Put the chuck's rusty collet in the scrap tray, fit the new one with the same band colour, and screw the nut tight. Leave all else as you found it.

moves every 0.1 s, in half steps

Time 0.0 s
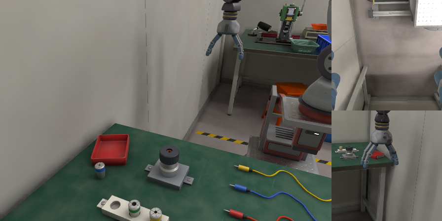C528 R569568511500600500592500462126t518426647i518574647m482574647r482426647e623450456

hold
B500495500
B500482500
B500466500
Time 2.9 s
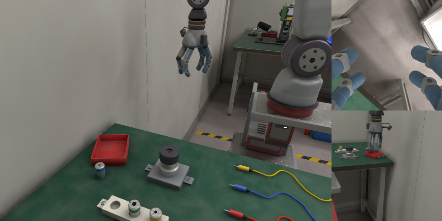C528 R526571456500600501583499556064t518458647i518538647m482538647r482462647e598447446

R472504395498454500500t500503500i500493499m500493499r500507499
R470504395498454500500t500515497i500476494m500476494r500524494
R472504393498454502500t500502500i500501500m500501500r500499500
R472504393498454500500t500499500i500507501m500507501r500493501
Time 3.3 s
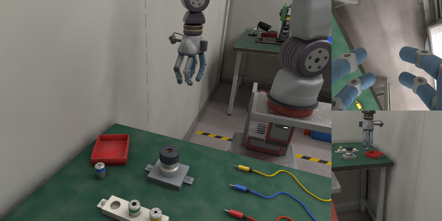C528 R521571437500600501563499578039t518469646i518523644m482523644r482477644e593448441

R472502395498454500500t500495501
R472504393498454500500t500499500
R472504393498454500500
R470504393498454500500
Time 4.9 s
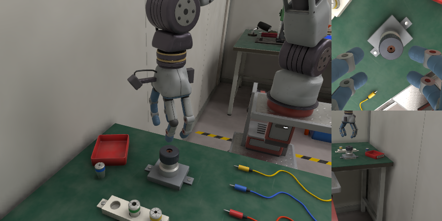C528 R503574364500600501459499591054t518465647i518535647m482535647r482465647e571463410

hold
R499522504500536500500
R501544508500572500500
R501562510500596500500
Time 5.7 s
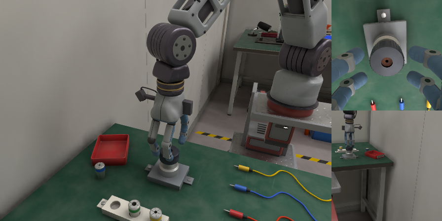C528 R503590367500600500545500589054t518465647i518535647m482535647r482465647e564468406

R500534502500558500500
R500520500500534500500
hold
hold
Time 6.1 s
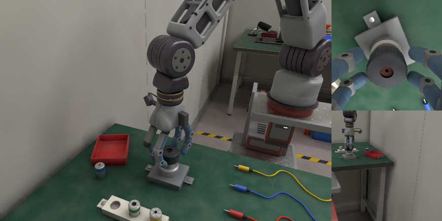C528 R503596367500600500573500569054t518465647i518535647m482535647r482465647e562470405

hold
Rt500503500i500497500m500497500r500503500
Rt500507500i500493500m500493500r500507500
Rt500510500i500490500m500490500r500510500
Rt500511500i500489500m500489500r500511500
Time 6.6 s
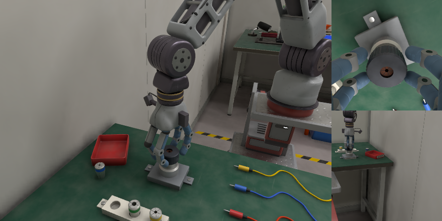C528 R503596367500600500573500569042t518471647i518529647m482529647r482471647e562470405

Rt500504499i500493499m500493499r500507499
Rt500514495i500479493m500478493r500522493
Rt500525489i500465483m500463483r500537483
Rt500530485i500459477m500458476r500543476
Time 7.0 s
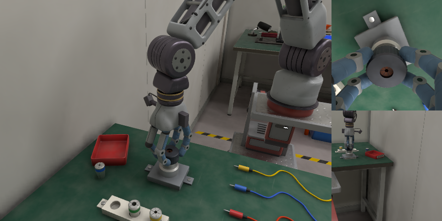C528 R503596367500600500572500569030t519477646i518523646m482524646r482476646e562470405

R500500500500494500500i500459477m500458476
R500498500500480500500t499532484i500456474m500455473r500546473
R500498500500454500500t499532484i500455473m500454472r500546472
R500498500500418502500
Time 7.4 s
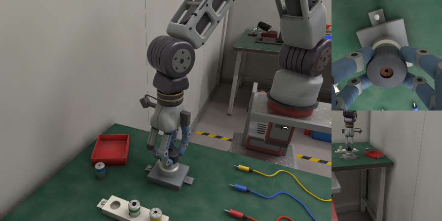C528 R503596367500600500555500584029t520478645i518523645m482523646r482476646e562470405

R500498500500394502500
R500498500500386500500
R500498500500384500500
R500498500498384500500
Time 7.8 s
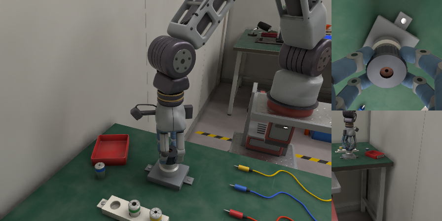C528 R503596367500600500476500597029t520478645i518523645m482523646r482477646e562470405

R500498502498384500500
R500498502500386500500
R500498500500386500500
R500498500498386500500
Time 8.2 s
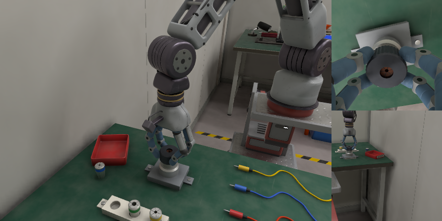C528 R503596366500600500412500548029t520478645i518523645m482523646r482476646e562470405

R500498502498384500500
R500498502500384500500
R500498502500386500500
R500498502500386500500
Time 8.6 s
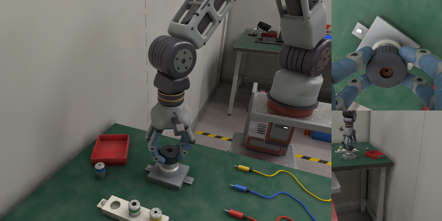C528 R503596366500600500406500467029t520478645i518523645m482523645r482476646e563470405

R500498502498386498500
R498498502500384498500
R498498502500384500500
R498498502500386500500
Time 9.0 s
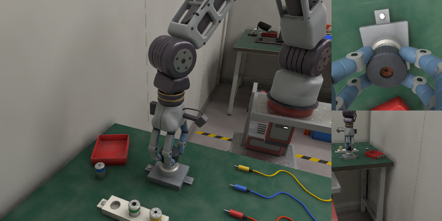C528 R503596366500600500452500412029t520478645i518523645m482523645r482477646e563470405

R498498502500386500500
R498498502500386500500
R498498502500384500500
R498498502500384498500
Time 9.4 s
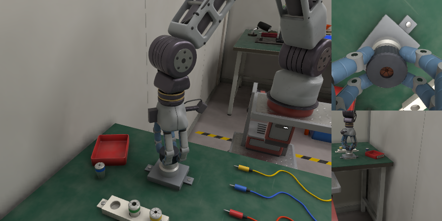C528 R503596367500600500542500409029t520478645i518523645m482523645r482477646e563470405

R498498502500386500500
R498498500500386500500
R498498500500386500500
R498498500500386500500
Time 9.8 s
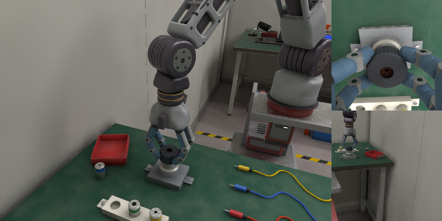C528 R503596367500600500595500469029t520478645i518523645m482523646r482477646e563470405

R498498500500386500500t498531484i501455473m501454472r501546472
R498498500500384500500i501455473m501454472r501546472
R498498500500408500500i501455473m501454472r501546472
R498498500500454500500i501455473m501454472r501546472
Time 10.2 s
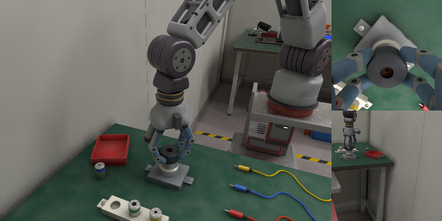C528 R503596367500600500592500538029t519478645i518523645m482523646r482477646e562470405

Ri501455473m501454472r501546472
Ri501455473m501454472r501546472
Ri501455473m501454472r501546472
Rt499517494i501474490m501474490r501526490
Rt501500500i500499500m500499500r500501500
Rt500499500i500500501m500500501r500500501
Ri500500499m500499500r500499500
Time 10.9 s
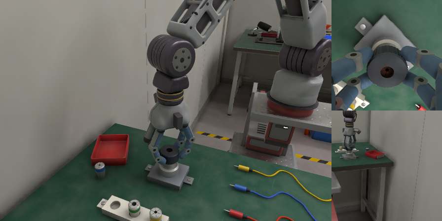C528 R503595367500600500592500540034t519476645i518525647m482526647r482475647e562470405

Rt499500499i500499499m500499499
Rt500499499i500500499m500499499r500500499
Rt500496500i500502500m500502500r500497500
Ri500503500m500503500r500496500
hold
Rt500501500m500502499r500499500
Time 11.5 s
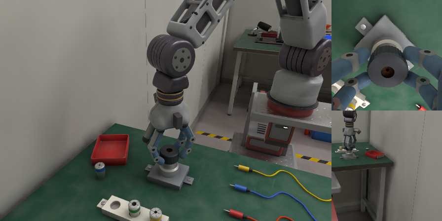C528 R503595367500600500592500539041t519472645i518528646m482529646r482471646e562470405

R502500500500524500500t500500501i500501500m500501500r500499500
R502500500500566500500t500499501i500501500r500499500
R500500500500596500500t499497501i500502501m500501501
R500500500500606500500r500499500
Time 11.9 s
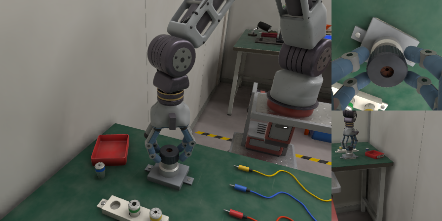C528 R503595367500600500600500500043t519471646i518530646m482530646r482470646e563470405

R500500500500608500500
R500500500502610500500
R500500500502610500500
R500500500500608500500
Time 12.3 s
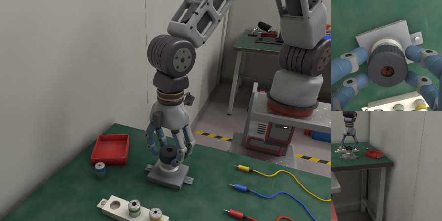C528 R503595367500600500577500436045t518470646i518531647m482531647r482470646e563470405

R500500500500608500500
R500500500500610500500
R500500500500610500500
R500500500500608500500
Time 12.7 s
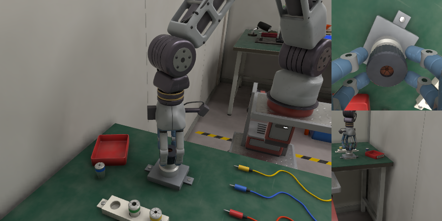C528 R503595367500600500499500400045t518470646i518531647m482531647r482470646e563470405

R500500500500608500500
R500500500500610500500
R500500500500610500500
R500500500500608500500
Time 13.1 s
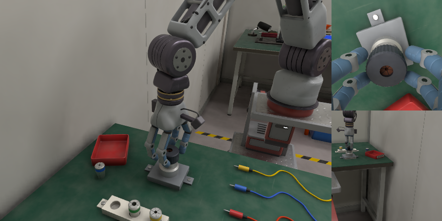C528 R503595367500600500428500430045t518470646i518531647m482531647r482470646e563470405

R500500500500608500500
R500500500500610500500
R500500500500610500500
R500500500500610500500
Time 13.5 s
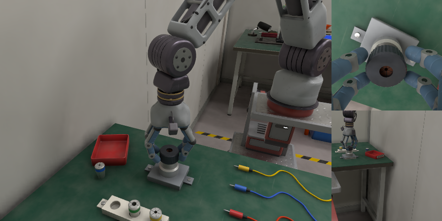C528 R503595367500600500400500502045t518470646i518531647m482531647r482470646e563470405

R500500500500608500500
R500500500500608498500
R500500500500608498500
R500500500502610500500
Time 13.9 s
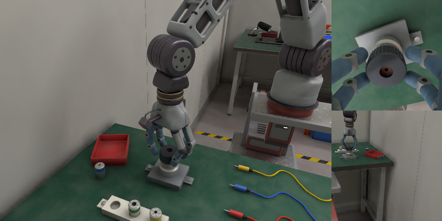C528 R503595367500600500431501572045t518470646i518531647m482531647r482470646e562470405

R500500500502610500500
R500500500500610500500
R500500500500608500500
R502498500502608500500
